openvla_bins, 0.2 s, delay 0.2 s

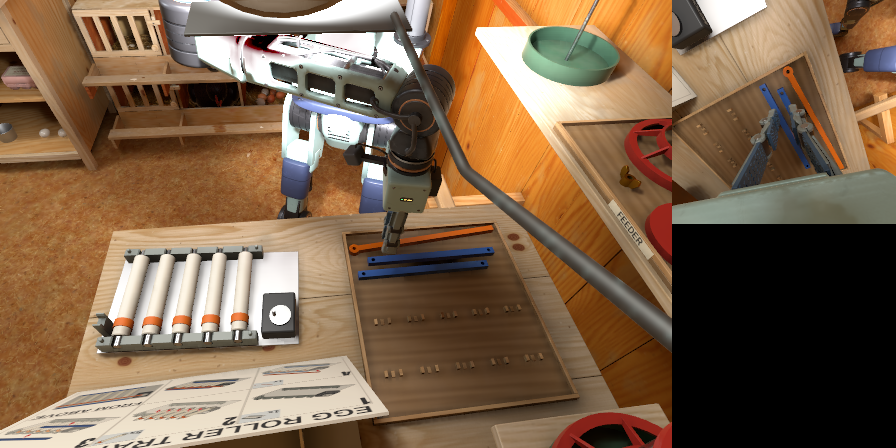R 96 24 709, -4 63 78, 7 -78 63, 20. Base. Camera 662, 4 -62 -78

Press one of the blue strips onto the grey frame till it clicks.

144 134 141 130 121 119 36 128 128 128
